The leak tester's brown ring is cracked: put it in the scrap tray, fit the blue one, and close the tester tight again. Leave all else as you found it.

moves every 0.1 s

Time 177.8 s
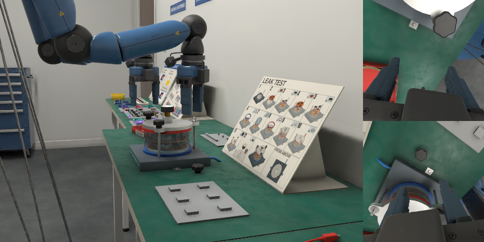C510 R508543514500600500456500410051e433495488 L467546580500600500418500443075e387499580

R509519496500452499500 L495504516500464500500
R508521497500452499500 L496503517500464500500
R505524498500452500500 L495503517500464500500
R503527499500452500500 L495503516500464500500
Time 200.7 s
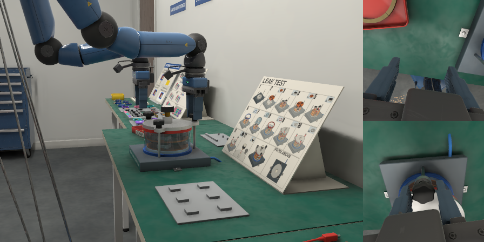C510 R510553552501600500548500412041e444485507 L462550596500600500528500404075e384499583

R500500500499442500500
R500500500500442500500
R500500500500442500500
R500500500500442500500
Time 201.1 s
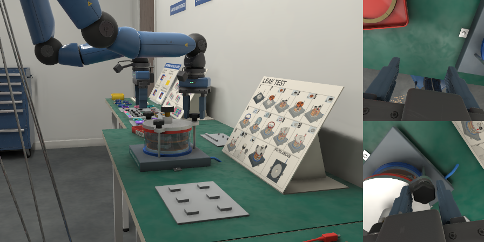C510 R510553552501600500598499482041e445485507 L462550597500600500528500404075e384499583

R500499500500442500500
R500499500500443500500
R499500500500442500500
R499500500500442500500
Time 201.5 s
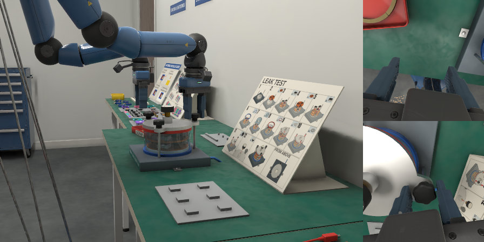C510 R510553552500600500576500565041e445485507 L462550597500600500528500404075e384499583

R500500500500442500500
R500499500500442500500
R500499500500442500500
R500500500500442500500
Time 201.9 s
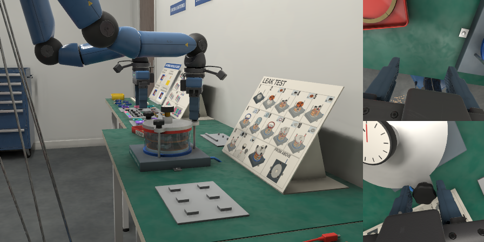C510 R510553552500600500498500600041e445485507 L462550597500600500528500404075e384499583

R500500500500446500482
R500500499500467499500
R500500500500488499500
R499500499500498500500
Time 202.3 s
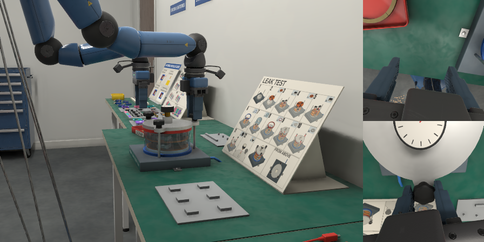C510 R510553552501600500458500591034e445485507 L462550597500600500528500404075e384499583

hold
hold
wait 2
R499500499500523500500
R499500499500546500500
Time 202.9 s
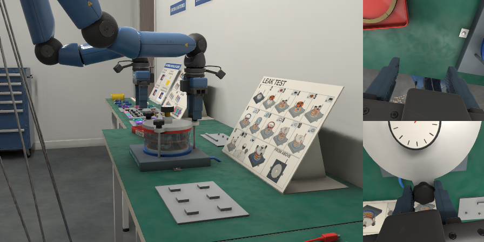C510 R510553552501600500471500596034e445485507 L462550597500600500528500404075e384499583

R499500499500554500500
R499500499500554500500
R499500499500554500500
R499500499500554500500
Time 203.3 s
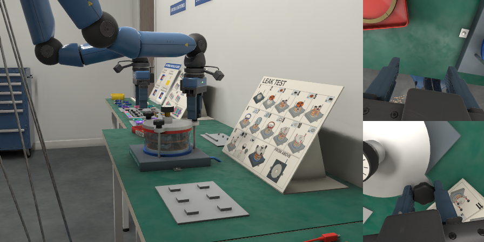C510 R510553553501600500549500587034e445485507 L462550597500600500528500404075e384499583

R499500499500555500500
R499500499500555500500
R499500499500555500500
R499500498500555500500
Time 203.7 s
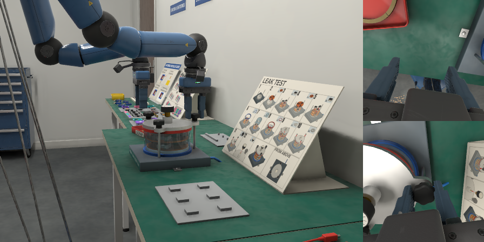C510 R511553553500600500597500523034e445485507 L462550597500600500528500404075e384499583

R499500498500554500500
R499500498500554500500
R499500498500554500500
R498500498500555500500
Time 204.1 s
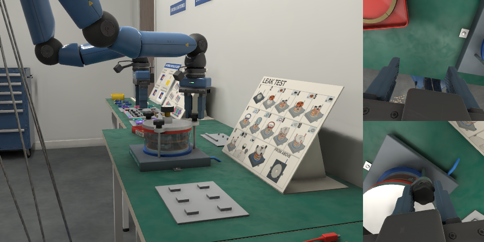C510 R511553553500600500584500445034e445485507 L462550597500600500528500404075e384499583

R498500498500555500500
R498500499500555500500
R498500499500555500500
R498500499500554500500
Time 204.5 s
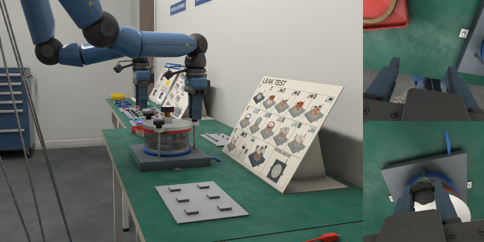C510 R511553553500600500516500401034e445485507 L462550597500600500528500404075e384499583

R498500499500554500500
R498500499500555500500
R498500499500554500500
R498500499500554500500
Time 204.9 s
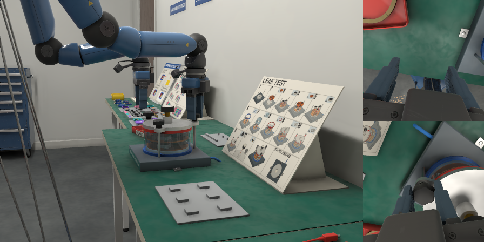C510 R511553552500600500440500420034e445485507 L462550597500600500528500404075e384499583

R498500499500555500500
R498500499500555500500
R498500500500554500500
R499500500500551500510
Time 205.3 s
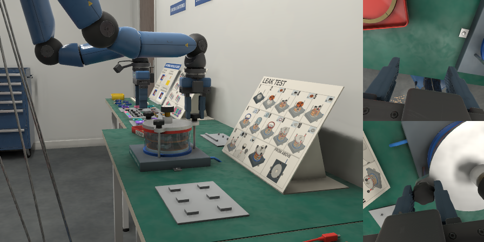C510 R511553552500600500401500490034e445485507 L462550597500600500528500404075e384499583

R499500500500532500507
hold
hold
R499500500500496500500
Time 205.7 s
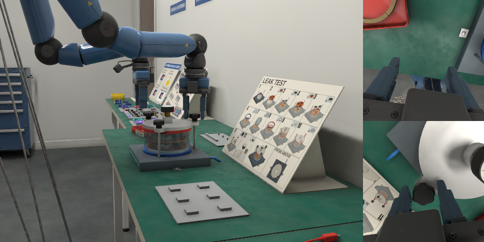C510 R510553552500600500402500518041e445485507 L462550596500600500528500404075e384499583

R500499500500475500500
R500499500500453500500
R500499500500444500500
R500500500500442500500
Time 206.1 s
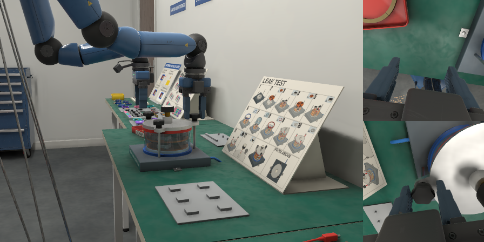C510 R510553552500600500408500460041e445485507 L462550597500600500528500404075e384499583

R500500500500442500500
R500500500500442500500
R500499500500442500500
R500499500500442500500
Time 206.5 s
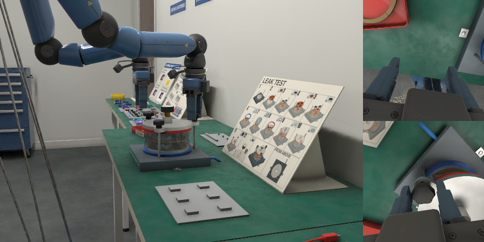C510 R510553552500600500473500404041e445485507 L462550597500600500528500404075e384499583

R500500500500442500500
R500500500500442500500
R500500500500442500500
R500499499500442500500
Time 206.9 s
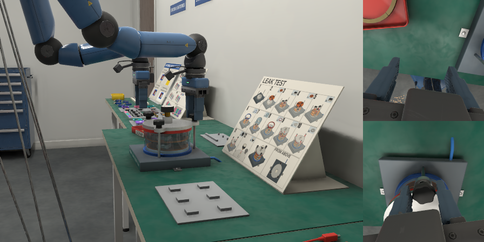C510 R510553552500600500558500418041e445485507 L462550597500600500528500404075e384499583

R499499499500443500500
R499500500500443500500
R500500500500442500500
R500500500500442500500
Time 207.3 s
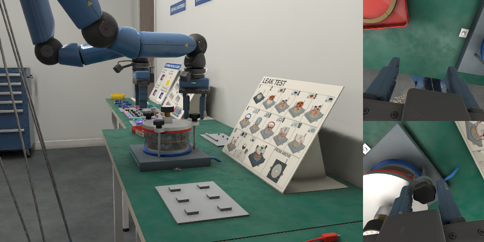C510 R510553552500600500600500492041e445485507 L462550596500600500528500404075e384499583

R500500500500442500500
R500500500500442500500
R500499500500442499500
R500499500500442499500
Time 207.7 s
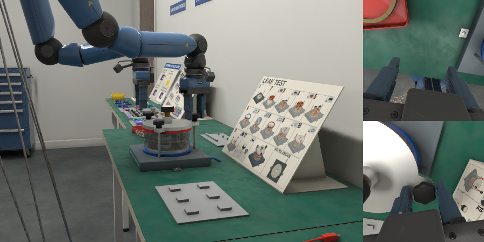C510 R510553552500600500569500572041e445485507 L462550597500600500528500404075e384499583

R499500500500442500500
R500500500500442500500
R500500500500442500500
R500499500500446500470
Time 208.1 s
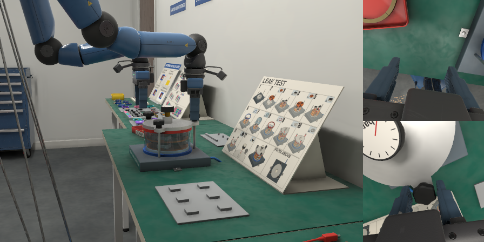C510 R510553552500600500488500599041e445485507 L462550596500600500528500404075e384499583

R500499500500466500500
R500500500500488500500
hold
hold
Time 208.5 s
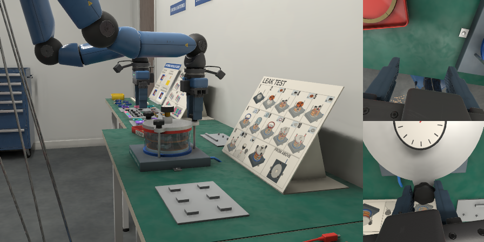C510 R510553552500600500458500591034e445485507 L462550597500600500528500404075e384499583

hold
hold
R500500499500524500500
R500500499500548500500
R500500499500555500500
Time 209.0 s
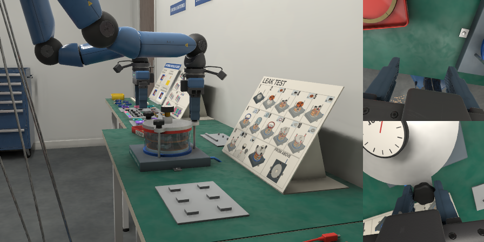C510 R510553553500600500503500600034e445485507 L462550597500600500528500404075e384499583

R500500499500556500500
R500500499500556500500
R500500499500556500500
R499500499500556500500
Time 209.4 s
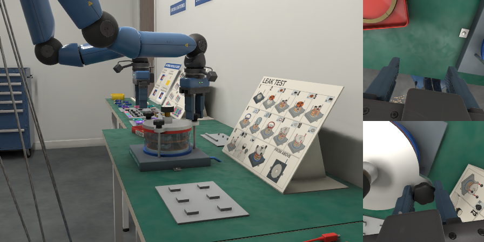C510 R510553553500600500577500563034e445485507 L462550597500600500528500404075e384499583

R499500499500556500500
R499500498500556500500
R499500498500557500500
R499500498500556500500
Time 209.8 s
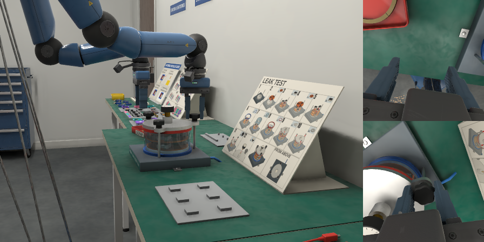C510 R511553553500600500599500483034e445485507 L462550597500600500528500404075e384499583

R499500498500556500500
R499500498500556500500
R498500498500556500500
R498500498500556500500
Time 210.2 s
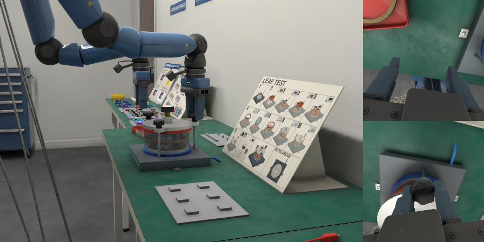C510 R511553553501600501552500414034e445485507 L462550597500600500528500404075e384499583

R498500498499556500500
R498500499500556501500
R498500499500556501500
R498500499500556501500
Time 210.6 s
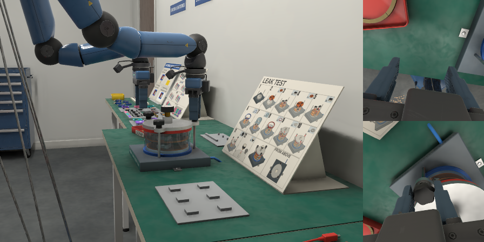C510 R511553552501600500470500405034e445485507 L462550597500600500528500404075e384499583

R498500499500555500500
R498500499500552500500
R498500499500547500500
R498500499500538500500
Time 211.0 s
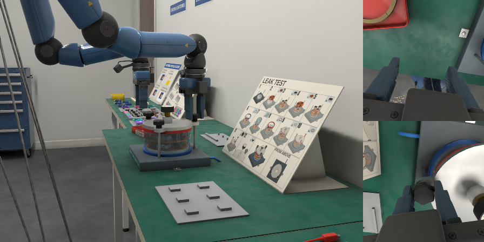C510 R511553552501600500414501449034e445485507 L462550597500600500528500404075e384499583

R499500499500527500500
R499500499500516500500
hold
hold
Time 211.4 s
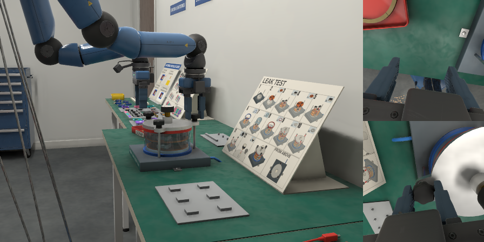C510 R511553553501600500406501465034e445485507 L462550597500600500528500404075e384499583

R499500499500502501512
hold
hold
R499500499500501500500
hold
